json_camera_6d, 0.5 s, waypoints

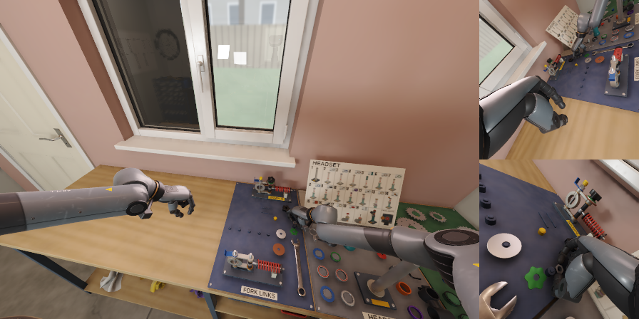R 279 322 808, -1 81 58, -40 -54 74, 10, tips 17 28 107, 26 65 109, 6 44 75, -13 40 67. L -201 193 587, 1 81 58, -78 37 -50, 3, tips 17 -32 123, 25 -60 125, 6 -44 75, -13 -40 66. Base. Camera 729, 0 -81 -58
{"right": {"position": [0.279, 0.322, 0.808], "rotation": [-0.916, 0.226, -0.331, -0.401, -0.538, 0.741], "gripper": 0.010, "thumb": [0.017, 0.028, 0.107], "index": [0.026, 0.065, 0.109], "middle": [0.006, 0.044, 0.075], "ring": [-0.013, 0.040, 0.067]}, "left": {"position": [-0.201, 0.193, 0.587], "rotation": [0.621, 0.452, -0.641, -0.784, 0.367, -0.501], "gripper": 0.003, "thumb": [0.017, -0.032, 0.123], "index": [0.025, -0.060, 0.125], "middle": [0.006, -0.044, 0.075], "ring": [-0.013, -0.040, 0.066]}, "base": [0.000, 0.000, 0.000]}

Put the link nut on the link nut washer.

{"right": {"position": [0.280, 0.323, 0.808], "rotation": [-0.916, 0.226, -0.332, -0.401, -0.537, 0.742], "gripper": 0.006, "thumb": [0.017, 0.030, 0.107], "index": [0.026, 0.060, 0.109], "middle": [0.006, 0.044, 0.075], "ring": [-0.013, 0.040, 0.066]}, "left": {"position": [-0.201, 0.193, 0.587], "rotation": [0.623, 0.449, -0.640, -0.782, 0.367, -0.504], "gripper": 0.004, "thumb": [0.017, -0.033, 0.123], "index": [0.025, -0.060, 0.125], "middle": [0.006, -0.044, 0.075], "ring": [-0.013, -0.040, 0.066]}, "base": [0.000, 0.000, 0.000]}
